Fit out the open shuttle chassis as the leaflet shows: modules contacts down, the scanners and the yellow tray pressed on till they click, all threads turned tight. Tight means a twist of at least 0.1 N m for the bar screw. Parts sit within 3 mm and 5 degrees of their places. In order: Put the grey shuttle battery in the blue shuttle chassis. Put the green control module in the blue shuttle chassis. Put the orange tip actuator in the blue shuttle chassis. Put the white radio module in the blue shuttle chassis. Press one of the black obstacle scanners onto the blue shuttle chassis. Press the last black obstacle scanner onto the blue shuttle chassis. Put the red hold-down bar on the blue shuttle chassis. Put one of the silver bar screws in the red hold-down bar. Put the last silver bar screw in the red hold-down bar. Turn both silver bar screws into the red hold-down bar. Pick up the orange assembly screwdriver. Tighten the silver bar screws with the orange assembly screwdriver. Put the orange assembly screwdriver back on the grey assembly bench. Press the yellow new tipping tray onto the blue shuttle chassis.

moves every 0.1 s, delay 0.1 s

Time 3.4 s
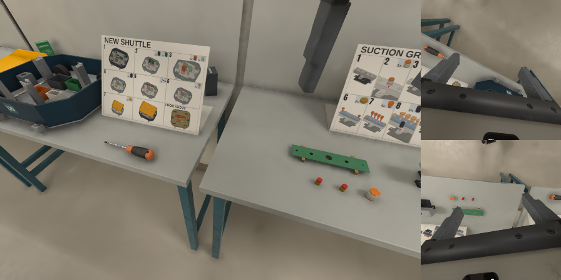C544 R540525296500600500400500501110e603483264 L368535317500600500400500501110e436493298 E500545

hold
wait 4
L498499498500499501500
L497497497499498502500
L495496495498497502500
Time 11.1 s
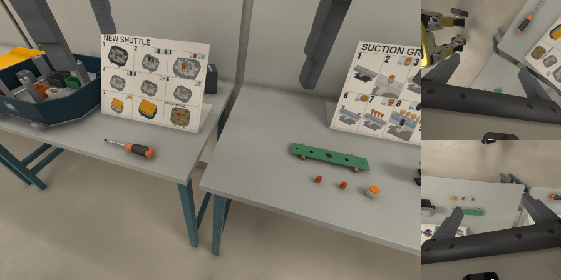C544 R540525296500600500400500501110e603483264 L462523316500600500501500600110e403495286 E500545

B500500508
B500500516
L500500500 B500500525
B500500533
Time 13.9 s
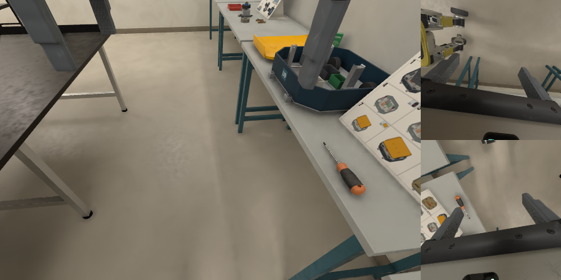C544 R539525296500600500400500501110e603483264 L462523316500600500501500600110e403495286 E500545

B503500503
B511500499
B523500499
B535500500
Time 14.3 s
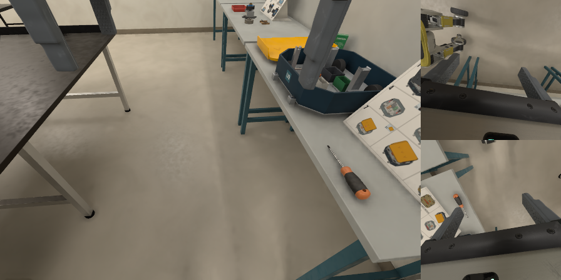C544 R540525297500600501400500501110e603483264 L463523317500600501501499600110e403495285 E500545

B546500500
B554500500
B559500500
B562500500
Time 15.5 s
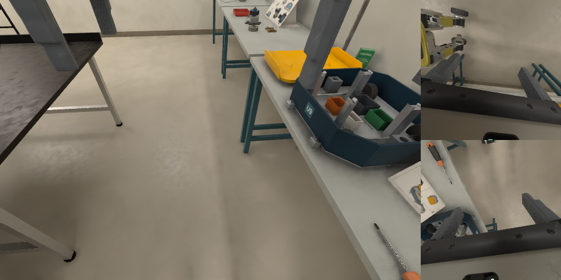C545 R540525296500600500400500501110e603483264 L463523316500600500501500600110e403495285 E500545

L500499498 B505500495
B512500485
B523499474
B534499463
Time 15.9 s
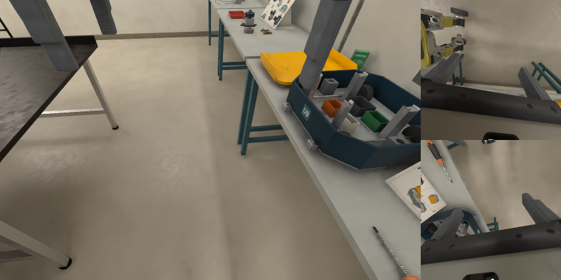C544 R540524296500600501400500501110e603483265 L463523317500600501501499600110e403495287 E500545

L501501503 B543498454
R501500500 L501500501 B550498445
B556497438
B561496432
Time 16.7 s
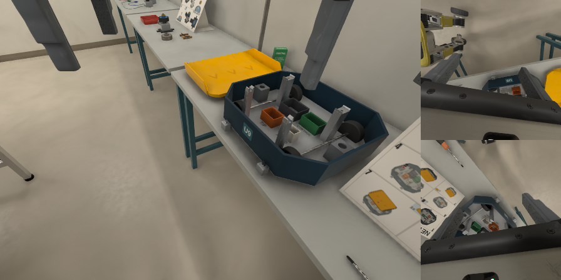C544 R540525296500600501400500501110e602483263 L463523317500600500501500600110e402495280 E500545

B562496430
B558497435
B552497442
B545498450
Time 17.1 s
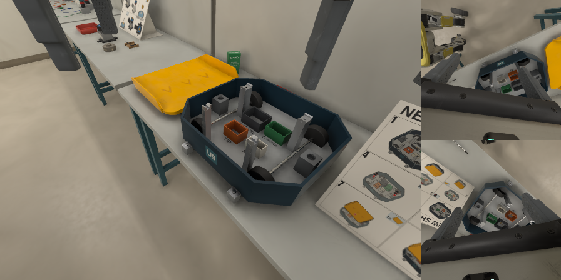C545 R540525296500600500400500501110e604483264 L463523317500600500501500600110e404495286 E500545

B536498459
L499499498 B527499469
B518500480
R499499499 B508500491
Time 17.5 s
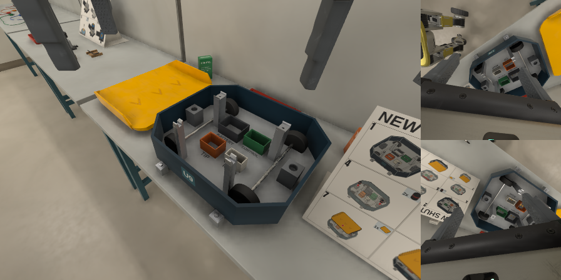C545 R540525296500600500400500501110e603483264 L463523317500600500501500600110e403495286 E500545

hold
hold
L500500499
hold
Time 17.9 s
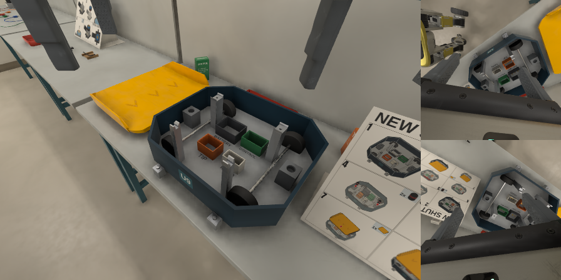C544 R540525296500600501400500501110e603483264 L463523317500600500501500600110e403495286 E500545

hold
hold
R506501502500506500470
R513503506500514500500
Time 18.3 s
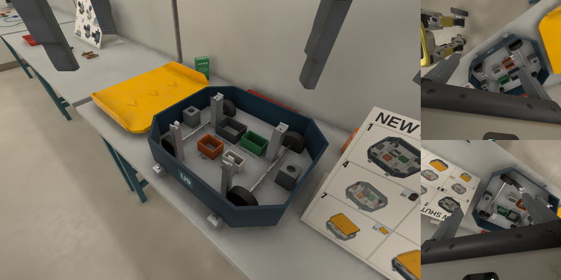C544 R541525297500600500400500505099e604483264 L463523317500600500501500600110e403495286 E500545

R522506510500525500500
R529508513500534500500e514508488
R533509514500539500500e514508486
R535509515500540500500e514510488
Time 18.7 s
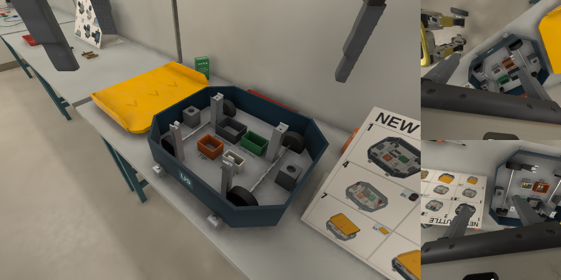C544 R553528302500600500414500550080e609487259 L463523317500600500501500600110e403495286 E500545

R535509515500539499500e515516494
R534510515500539499500e514518497
R534510515500540500500e511514494
R534509515500540499500e511515495
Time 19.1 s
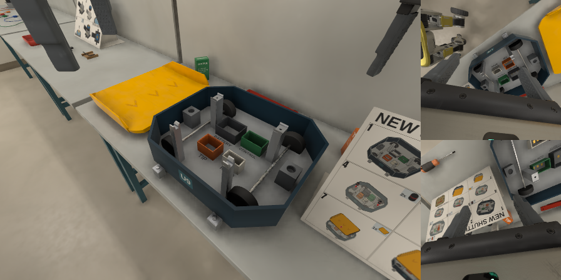C544 R568532308500600500458500591080e615494256 L463523317500600500501500600110e403495286 E500545

R534509515500540499500e510517498
R534509515500540500500e508513497
R535509515500540499500e506509496
R535509515500539499500
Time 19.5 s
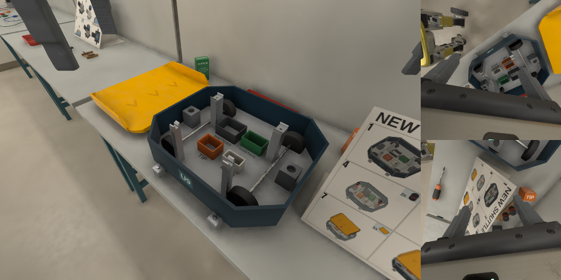C544 R584536315500600500519500598080e619499255 L463523317500600500501500600110e403495286 E500545

R534510515500539499500e506512500
R534510514501540499500
R534510512501540500500
R533509510500539500500
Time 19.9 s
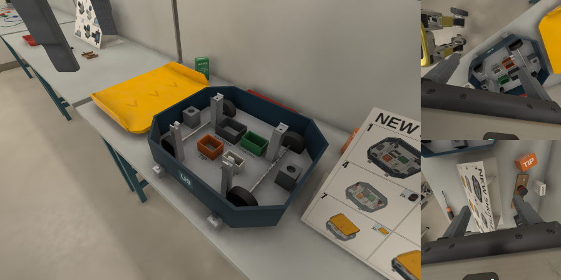C544 R599541321500600500572500569080e621504255 L463523317500600500501500600110e403495286 E500545

R532510508500539499500
R532510506501540499500
R532511504501540500500
R532511502500540500500
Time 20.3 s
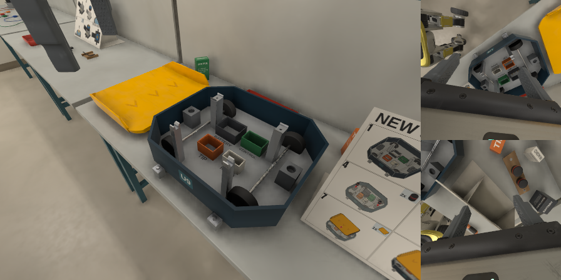C544 R613545324499600501599501515080e623508254 L463523317500600500501500600110e403495286 E500545

R532511500500539499500
R531511499501539499500e505513496
R531512496501540499500
R531512494500540499500
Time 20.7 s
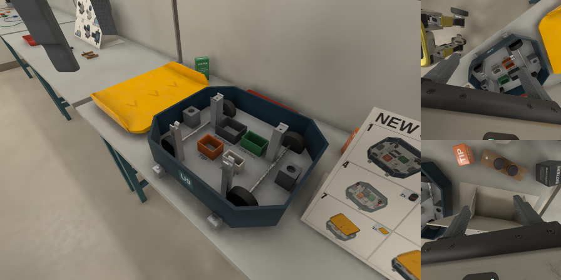C544 R628550323500600501589500455080e625513252 L463523317500600500501500600110e403495286 E500545

R530512492500539499500
R530512490501539499500
R530512488501540499500
R529513487500540499500
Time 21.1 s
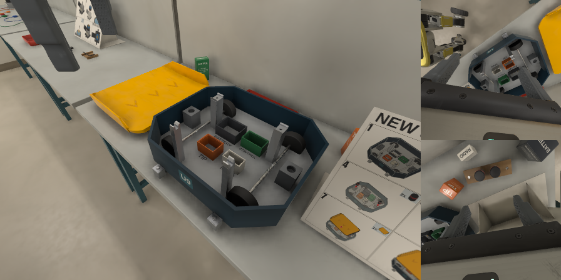C544 R641556318502600501547500412080e627517249 L463523317500600500501500600110e403495286 E500545

R529513486500540499500
R529513485500540499500
R529513484500540499500
R528513484500539499500
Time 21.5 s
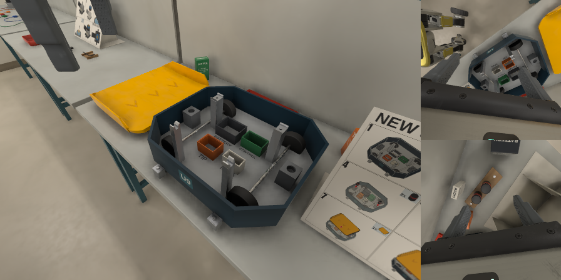C544 R654562312503600500487500401080e628521245 L463523317500600500501500600110e403495286 E500545

R528513484499539498500
R528513484499539498500
R527512486500537499500
R524511487500533499500
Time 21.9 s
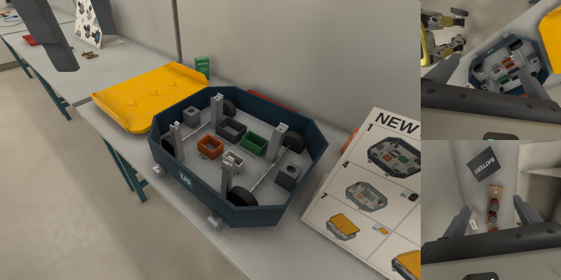C544 R666568304503600497434500425080e628523244 L463523317500600500501500600110e403495286 E500545

R517507491499524499500
R510504494499514500500
R504502498500506500500
hold
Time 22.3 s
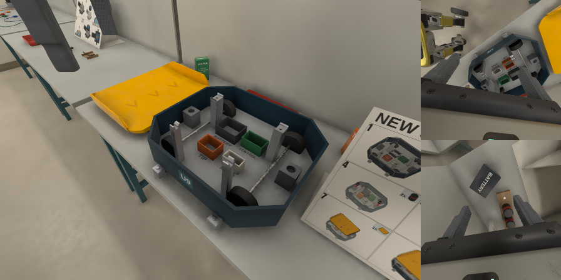C544 R671570302503600496417500444080e628523246 L463523317500600500501500600110e403495286 E500545

hold
R502504499500505499500
R503510499500511499500
R505519498499520500500
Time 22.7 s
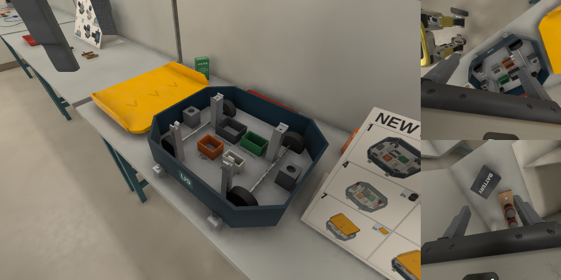C544 R672572301503600496413501451080e628524246 L463523317500600500501500600110e403495286 E500545

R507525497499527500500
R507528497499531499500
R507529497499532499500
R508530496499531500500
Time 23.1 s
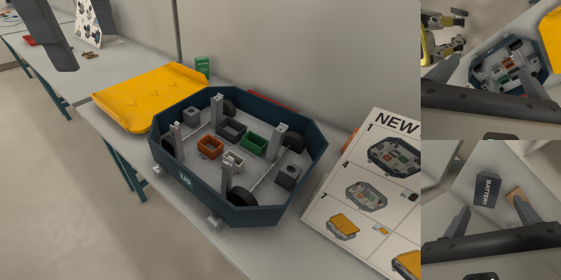C544 R675584300501600493400500494080e628525249 L463523317500600500501500600110e403495286 E500545

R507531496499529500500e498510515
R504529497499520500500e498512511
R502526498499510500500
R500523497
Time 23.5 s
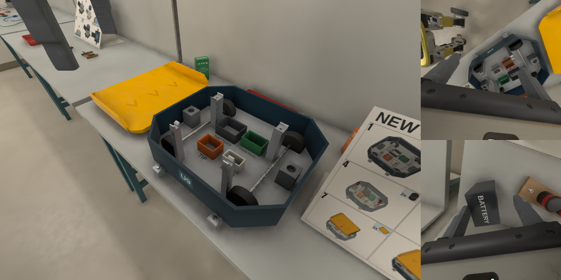C544 R678593300500600492403502525080e627528254 L463523317500600500501500600110e404495286 E500545

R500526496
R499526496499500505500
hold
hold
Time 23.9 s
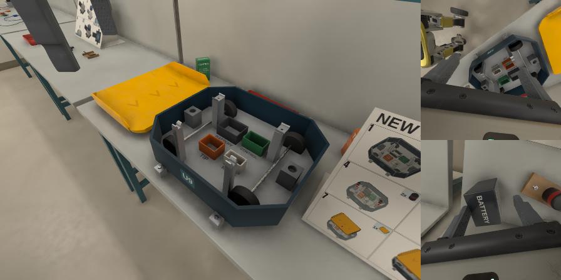C544 R680594300505600492404507528080e628529255 L463523317501600501501499600110e405496287 E500545

hold
R495519496
R495512496
R495502496
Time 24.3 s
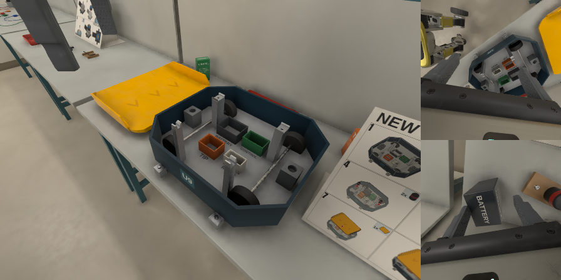C544 R680594300505600492404507528080e628529255 L463523317501600500501500600110e405495287 E500545

R496493495501498507500
R501489497507500504500
R508489501513501500500
R511494502512501499500
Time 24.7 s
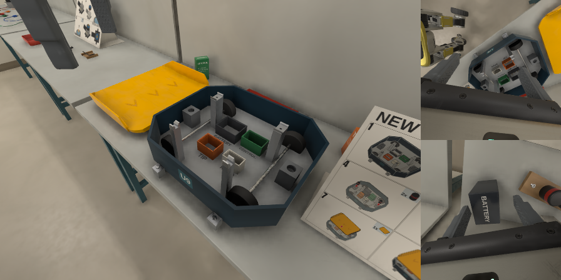C544 R680590299502600502404501528080e628528248 L463522317500600500501500600110e404495286 E500545

R509498502509501499500
R504499501505501499500
R501499500
hold
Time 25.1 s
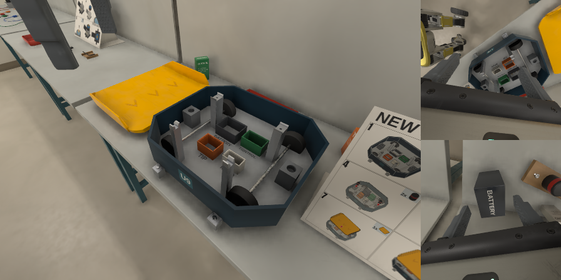C544 R683589299503599510405500530080e629529244 L463522317500600500501500600110e403495286 E500545

hold
hold
hold
R500506502500504500500
R501513504500508500500
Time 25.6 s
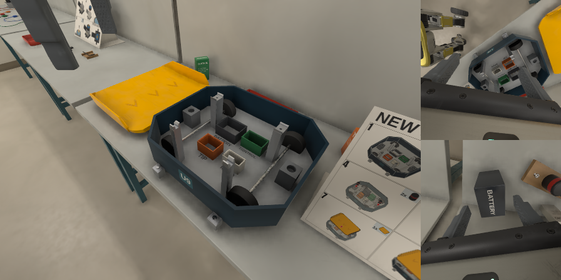C544 R683590300503599510405500532080e629529245 L463522317500600500501500600110e403495286 E500545

R502519504500508500500
R502522503500506500500
R501518503
R501512502
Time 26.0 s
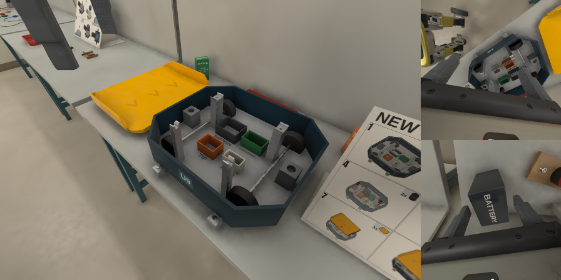C544 R683599301504599509409500540080e628530249 L463522317500600500501500600110e403495286 E500545

R501506500
R500502499
hold
hold
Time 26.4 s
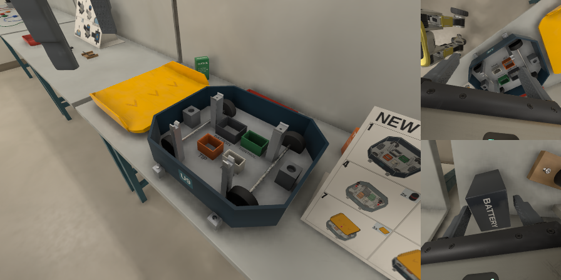C544 R683600301504599510408500540080e628531250 L463522317500600500501500600110e403495286 E500545

R500500500500500500460
hold
hold
hold
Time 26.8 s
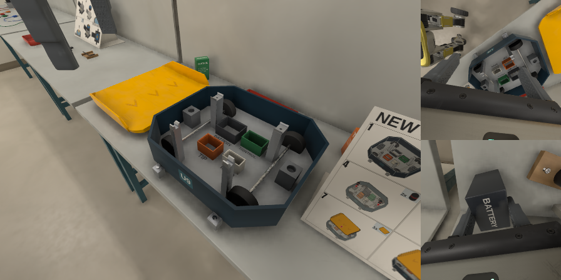C544 R683600301504599510408500540056e628531250 L463522317500600500501500600110e403495286 E500545

R500499500
R500492500
R499483501500498500500
R496471503500490500500
R492462506500480500500
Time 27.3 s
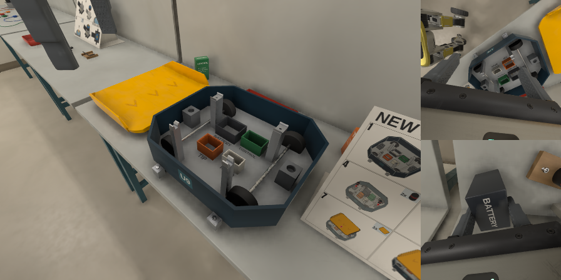C544 R683596301504599509407500537056e628529248 L463522317500600500501500600110e403495286 E500545

R483464512500471500500
R474472518501464501500
R467478522501462501500
R464480524500462500500
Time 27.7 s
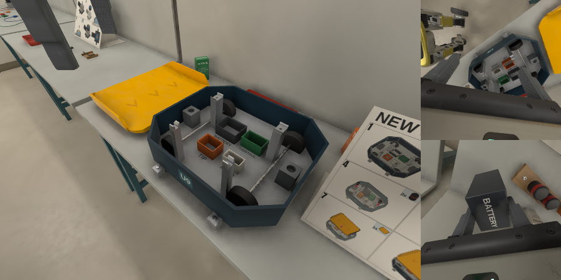C544 R675582307499599510400500491056e628527247 L463522317500600500501500600110e403495286 E500545

R463481526500462500500
R462482527500462500500e496490514
R461484526500462500500e495489514
R461484526500462501500
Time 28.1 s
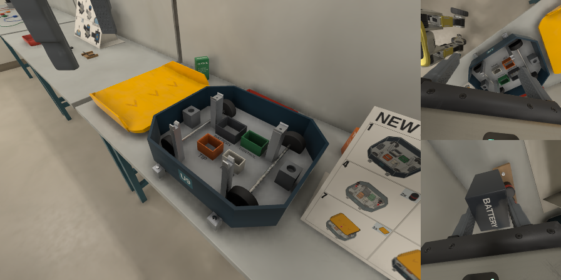C544 R660576318494600508418500443056e627525251 L463523317500600500501500600110e403495286 E500545

R461484526500462501500
R461483526501462500500
R462484526501462500500
R462484526500462500500
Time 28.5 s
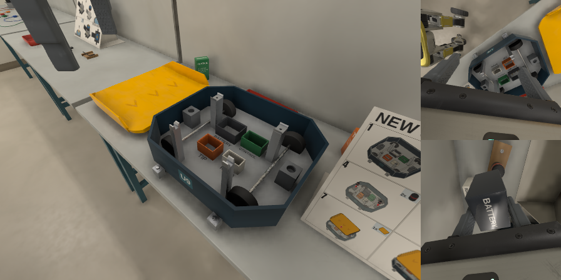C544 R641568331490599503471500404056e622520262 L463523317500600500501500600110e403495286 E500545

R462484525500463500500
R462484525501463500500
R461485523500462500500
R460486522500462500500e478488527
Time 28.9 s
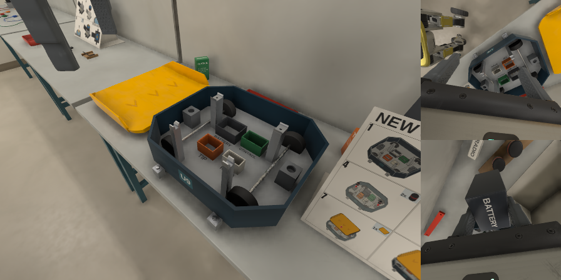C544 R624562342490599497528500404056e615516275 L463523317500600500501500600110e403495286 E500545

R459487520500462501500
R459487518501462500500
R458489515500462500500
R457490514500462500500
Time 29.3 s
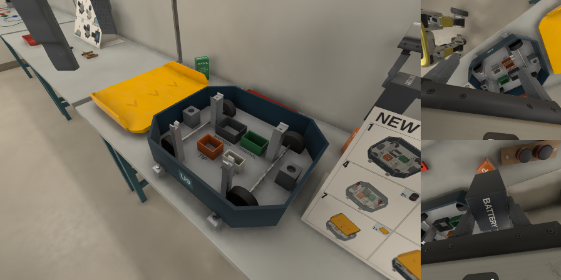C544 R606557351494599492577500436056e605512285 L463523317500600500501500600110e403495286 E500545

R456492513500462501500
R455492510500462501500
R454493508500462500500
R453494507501462500500
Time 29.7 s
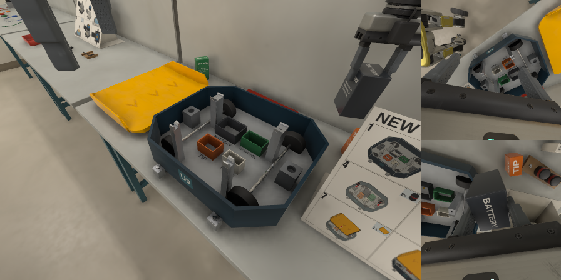C544 R589555356498599489598500483056e598511291 L463523317500600500501500600110e403495286 E500545

R455495507500464500500
R460495506500468500500
R470496504500476501500
R482497502500485501500
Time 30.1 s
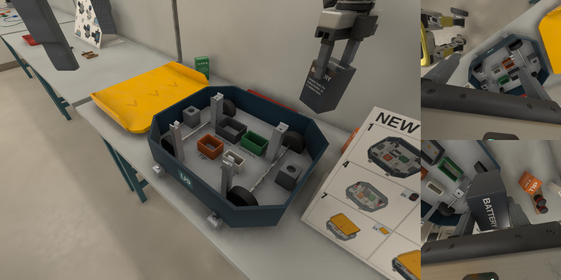C544 R568553359505599490591500541056e587509297 L463523317500600500501500600110e403495286 E500545

R492498501500493500500
R498498500
hold
hold
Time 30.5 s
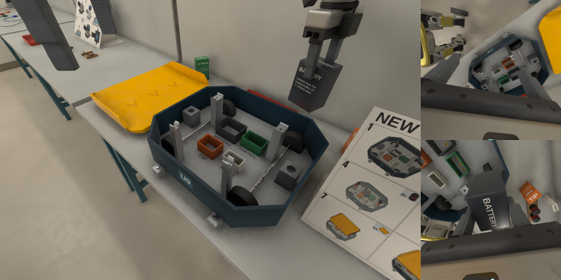C544 R564553360505599491587500550056e585509298 L463523317500600500501500600110e403495286 E500545

hold
hold
R500497499
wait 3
B500500505
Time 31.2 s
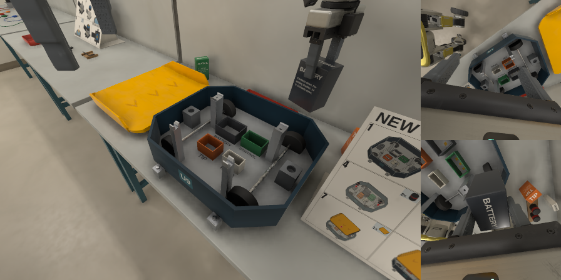C544 R564553360505599491587500549056e586509298 L463523317500600500501500600110e403495286 E500545

B500500517
B500500534
R497498500 L498500499 B500500549
B500500559
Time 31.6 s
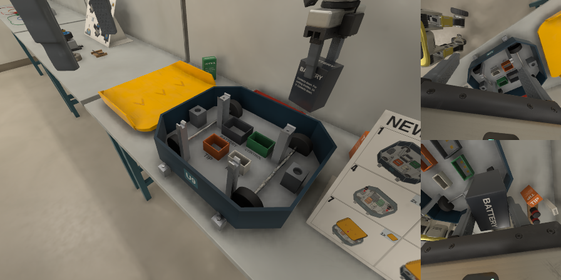C544 R564553360505599491587500549056e583509300 L463523316500600500501500600110e401495284 E500545

R498498500 B500500563
B500500561
B500500552
B500500539
